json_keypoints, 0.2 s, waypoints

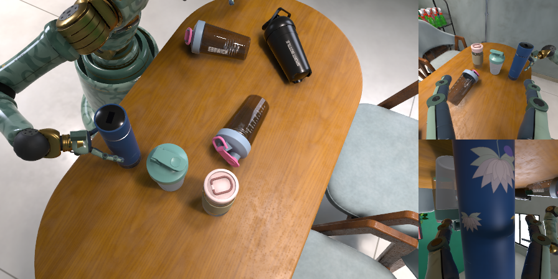R 302 -358 121, 73 61 -32, -64 76 -1, 83, tips 0 -50 96, 0 50 96. L 375 -49 310, 33 -87 -37, -93 -36 -1, 83, tips 0 50 96, 0 -49 97. Camera 597 -544 794, -14 39 -91, 90 44 4
{"right": {"points": [215.1, -431.0, 159.6, 335.4, -397.4, 121.2, 268.9, -318.5, 120.7], "thumb": [0.0, -50.0, 96.2], "index": [0.0, 49.7, 96.4]}, "left": {"points": [334.7, 55.7, 353.7, 326.5, -66.9, 309.4, 423.0, -30.2, 310.2], "thumb": [0.0, 49.7, 96.4], "index": [0.0, -49.4, 96.7]}}

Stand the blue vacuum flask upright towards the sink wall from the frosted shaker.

{"right": {"points": [215.2, -430.8, 159.7, 335.4, -397.2, 121.3, 269.1, -318.4, 120.7], "thumb": [0.0, -50.6, 96.2], "index": [0.0, 49.6, 96.2]}, "left": {"points": [334.7, 55.8, 353.6, 326.6, -66.8, 309.3, 423.1, -30.0, 310.1]}}
